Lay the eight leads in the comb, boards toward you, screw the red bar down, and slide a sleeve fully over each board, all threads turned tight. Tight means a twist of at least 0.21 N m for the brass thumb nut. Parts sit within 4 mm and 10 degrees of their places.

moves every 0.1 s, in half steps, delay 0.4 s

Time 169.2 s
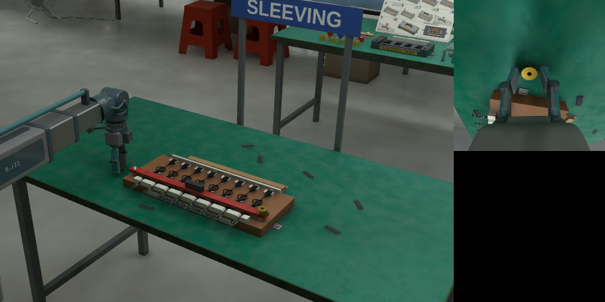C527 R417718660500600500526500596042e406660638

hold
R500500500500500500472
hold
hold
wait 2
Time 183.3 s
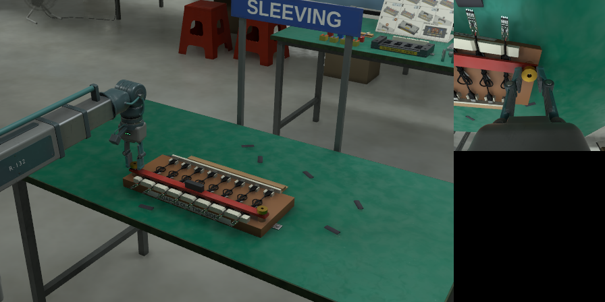C527 R433705641500600500408500538027e419650621

R500500500500484500500
R500500500500466500500
R500500500500426500500
R500500500500386500500
R500500500500356500500
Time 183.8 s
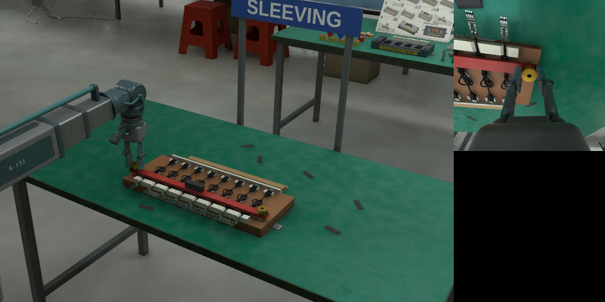C527 R433705641500600500408500538027e419650621

R500500500500342500500
R500500500500336500500
R500500500500336500500
R500500500500334500500
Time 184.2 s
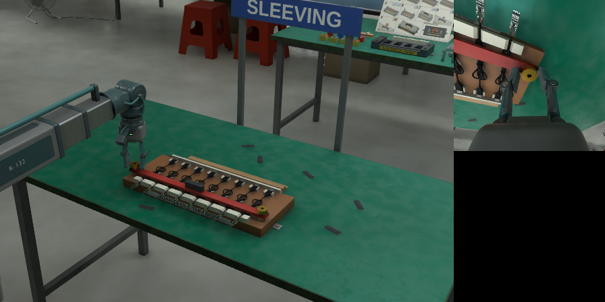C527 R433705641500600500400500508038e419650621

R500500500500334500500
R500500500500334500500
R500500500500334500500
R500500500500334500500
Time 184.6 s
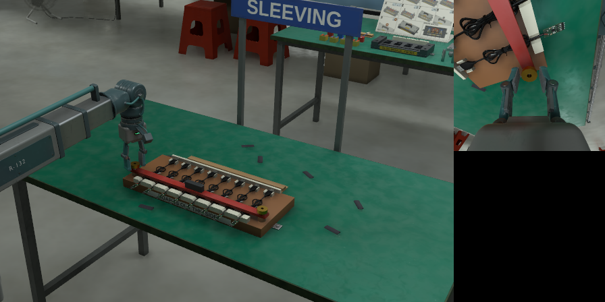C527 R433705641500600500429500429038e419650621

R500500500500334500500
R500500500500334500500
R500500500500336500500
R500500500500336500500
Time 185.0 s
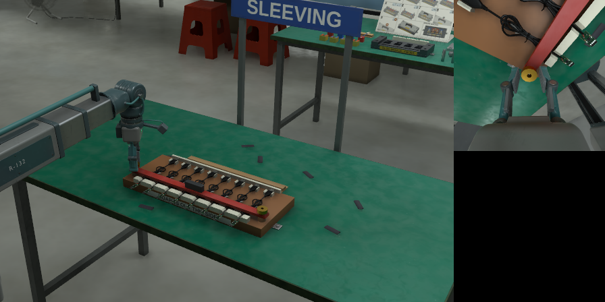C527 R433705641500600500511500401038e419650621

R500500500500334500500
R500500500500334500500
R500500500500334500500
R500500500500334500500
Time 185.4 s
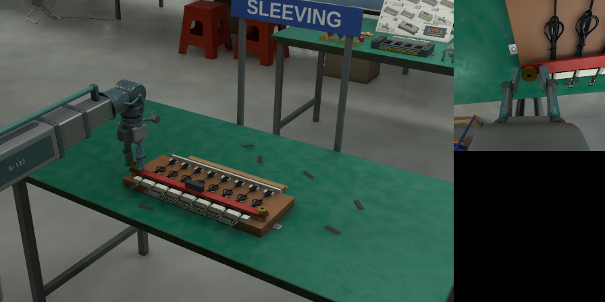C527 R433705641500600500584500446038e419650621

R500500500500334500500
R500500500500334500500
R500500500501334498500
R500500500501334498500
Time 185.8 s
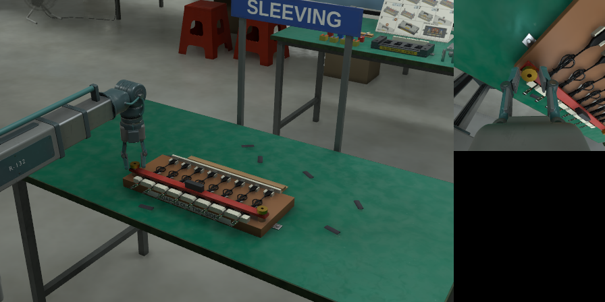C527 R433705641500600500595500532038e419650621

R500500500501342498500
R500500500500384500500
hold
R500500500500472500500
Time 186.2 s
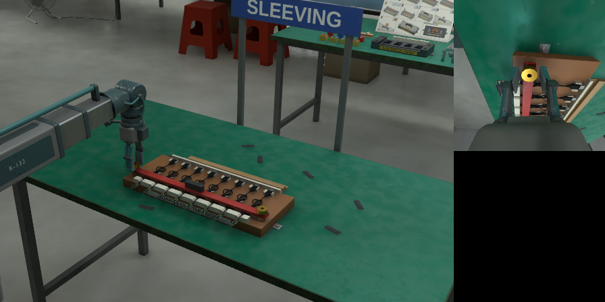C527 R433705641500600500534500594038e419650621

hold
hold
hold
R500500500500502500481
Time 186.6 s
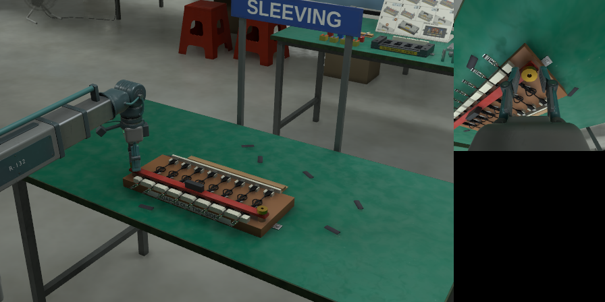C527 R433705641500600500466500594038e419650621

R500500500500504500500
R500500500500516500500
R500500500500534500500
R500500500500574500500
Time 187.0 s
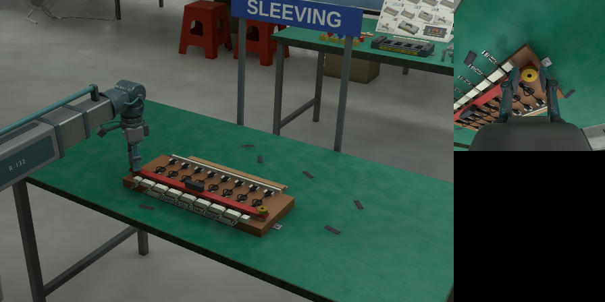C527 R433705641500600500462500593038e419650620

R500500500500614500500
R500500500500644500500
R500500500500658500500
R500500500500664500500
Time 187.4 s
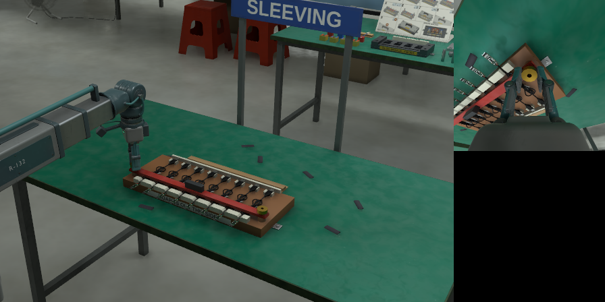C527 R433705641500600500469500595027e419650620

R500500500500666500500
R500500500500666500500
R500500500502666501500
R500500500502666501500
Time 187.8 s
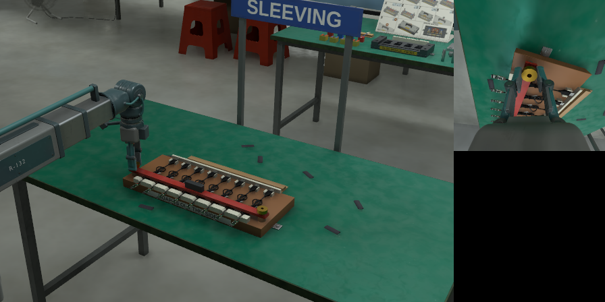C527 R433705641500600500534500594027e419650621

R500500500502666501500
R500500500500666500500
R500500500500666500500
R500500500500666500500
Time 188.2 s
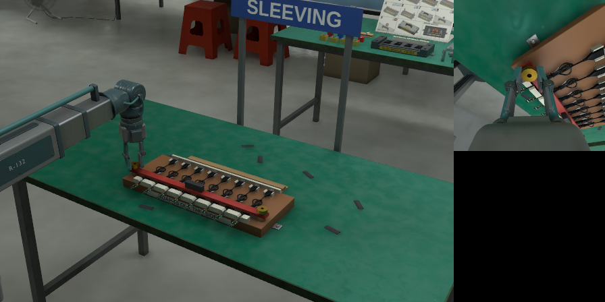C527 R433705641500600500595500532027e419650621

R500500500502666501500
R500500500502666501500
R500500500502666501500
R500500500500666500500
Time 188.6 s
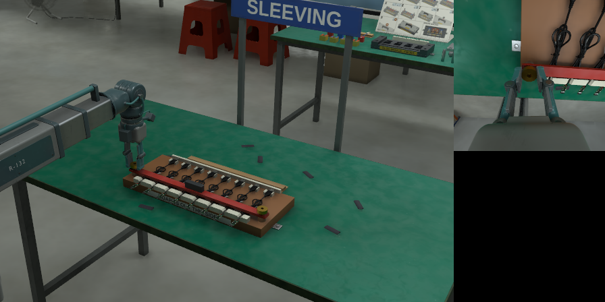C527 R433705641500600500584500446027e419650621

R500500500500666500500
R500500500500666500500
R500500500500666500500
R500500500500666500500
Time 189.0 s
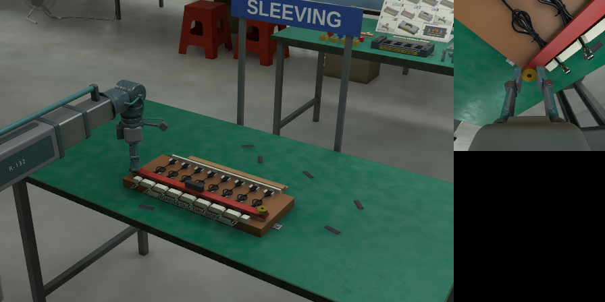C527 R433705641500600500511500401027e419650621

R500500500500666500500
R500500500500666500500
R500500500500658500500
R500500500500616500500
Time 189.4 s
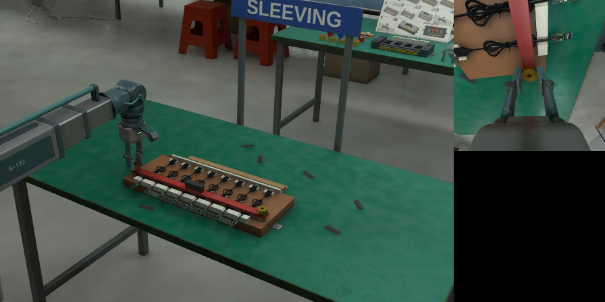C527 R433705641500600500429500429027e419650621

hold
R500500500500528500500
hold
hold
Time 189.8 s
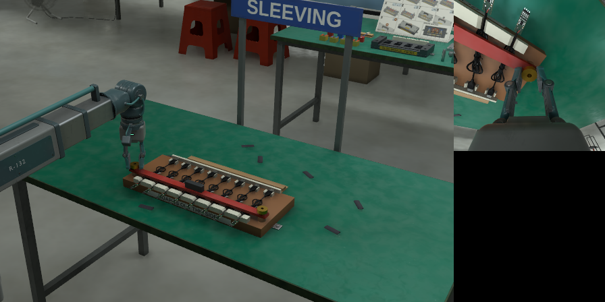C527 R433705641500600500401500510027e419650621

hold
R500500500500498500511
R500500500500496500500
R500500500500484500500
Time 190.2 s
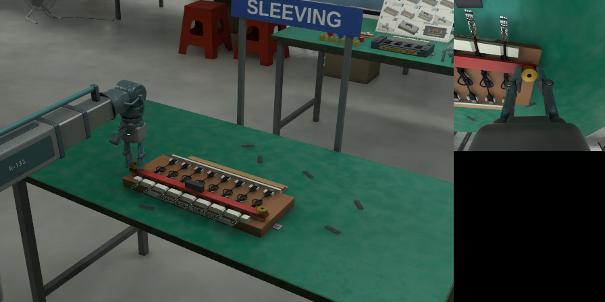C527 R433705641500600500408500539027e419650621

R500500500500466500500
R500500500500426500500
R500500500500386500500
R500500500500356500500
R500500500500342500500
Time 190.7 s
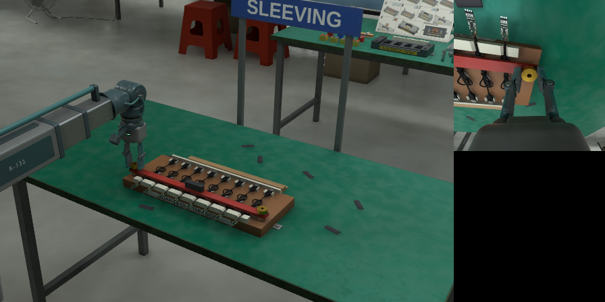C527 R433705641500600500407500537033e419650621

R500500500500338500500
R500500500500336500500
R500500500500334500500
R500500500500334500500
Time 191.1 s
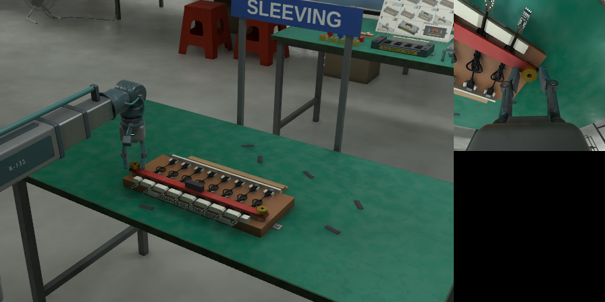C527 R433705641500600500401500488038e419650621

R500500500500334500500
R500500500500334500500
R500500500500334500500
R500500500500334500500
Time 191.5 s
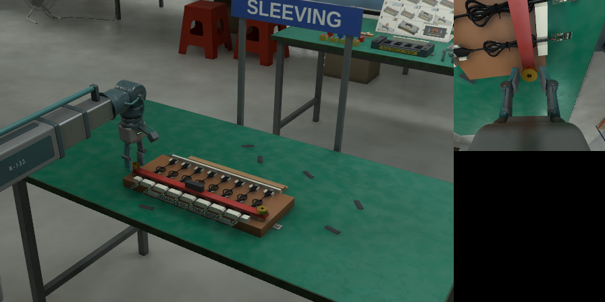C527 R433705641500600500446500416038e419650621

R500500500500334500500
R500500500500334500500
R500500500500334500500
R500500500500334500500
